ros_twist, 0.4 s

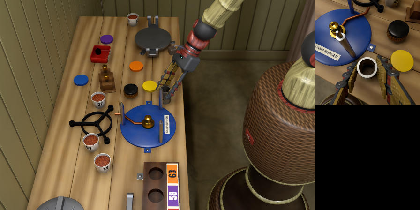R 458 -229 52, 53 13 -84, 21 -98 -1, 39. Camera 749 710 1030, -18 -66 -73, -97 26 0

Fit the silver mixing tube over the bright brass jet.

twist: {linear: {x: 0.000, y: 0.001, z: 0.017}, angular: {x: 0.00, y: 0.00, z: 0.00}}
gripper: {position: 0.030}
